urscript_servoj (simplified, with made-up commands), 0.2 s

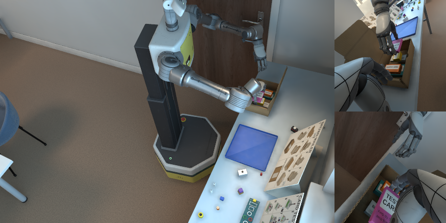R joints 77 29 -116 99 21 -18 56, 531 65 883, 9 -2 -100, 18 98 -1, 83, tips 10 1 134, 25 100 136, 7 101 135, -11 101 131. L joints 5 46 -15 119 64 -71 -28, 498 298 916, 0 0 -100, -49 87 0, 75, tips 11 -5 134, 25 -96 136, 7 -97 135, -11 -97 131. Torso joints 862. Base. Camera 621 -1324 2587, -29 54 -79, 94 29 -15
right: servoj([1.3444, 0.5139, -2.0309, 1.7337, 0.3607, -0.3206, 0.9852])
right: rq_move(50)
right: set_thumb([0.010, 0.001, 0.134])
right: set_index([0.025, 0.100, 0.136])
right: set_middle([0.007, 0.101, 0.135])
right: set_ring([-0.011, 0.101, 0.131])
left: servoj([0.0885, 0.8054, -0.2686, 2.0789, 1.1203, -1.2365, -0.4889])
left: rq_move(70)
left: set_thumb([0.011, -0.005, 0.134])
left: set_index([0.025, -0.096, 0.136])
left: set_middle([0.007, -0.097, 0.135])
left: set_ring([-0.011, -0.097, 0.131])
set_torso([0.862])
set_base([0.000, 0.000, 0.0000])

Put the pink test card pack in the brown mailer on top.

right: servoj([1.3653, 0.3940, -2.0367, 1.5827, 0.4435, -0.2743, 0.9750])
right: rq_move(86)
right: set_thumb([0.009, 0.017, 0.135])
right: set_index([0.024, 0.093, 0.136])
right: set_middle([0.007, 0.096, 0.135])
right: set_ring([-0.011, 0.098, 0.131])
left: set_thumb([0.011, -0.006, 0.134])
set_base([0.000, 0.000, 0.0001])
